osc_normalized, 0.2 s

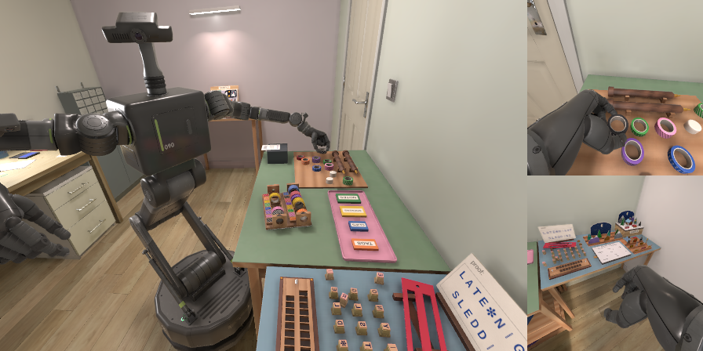R 378 -412 285, 12 45 -88, 97 -26 0, 21, tips 15 21 125, 15 71 125, 6 43 75, -10 40 66, -21 39 60. L 297 685 63, 51 -37 -78, -59 -81 0, 23, tips 15 -20 124, 15 -73 125, 6 -44 66, -10 -40 58, -21 -40 53. Base. Camera 847 -412 547, -59 66 -46, 76 64 -6

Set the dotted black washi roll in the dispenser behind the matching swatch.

[0.000, 0.000, 0.000, 0.000, 0.000, 0.000, 0.57, 0.000, 0.000, 0.000, 0.000, 0.000, 0.000, 0.000, 0.000, 0.000, 0.000, 0.000, 0.000, 0.000, 0.000, 0.000, 0.059, -0.252, 0.082, 0.116, 0.142, -0.019, 0.82, 0.000, 0.000, 0.000, 0.000, 0.000, 0.000, 0.000, 0.000, 0.000, 0.000, 0.000, 0.000, 0.000, 0.000, 0.000, 0.000, 0.000, 0.000]
